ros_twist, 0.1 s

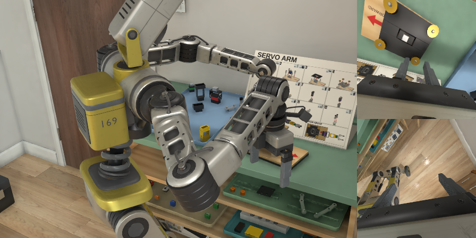R 220 -409 249, 0 0 -100, 0 -100 0, 110. L 531 35 85, 0 0 -100, -59 81 0, 37. Base. Camera -347 -1146 876, 37 81 -46, 89 -44 -6

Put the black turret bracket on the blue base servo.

right_twist: {linear: {x: 0.000, y: 0.000, z: 0.000}, angular: {x: 0.00, y: 0.00, z: 0.00}}
right_gripper: {position: 0.110}
left_twist: {linear: {x: -0.034, y: 0.153, z: 0.052}, angular: {x: 0.00, y: -0.01, z: 0.24}}
left_gripper: {position: 0.037}
cmd_vel: {linear: {x: 0.000, y: 0.000}, angular: {z: 0.00}}
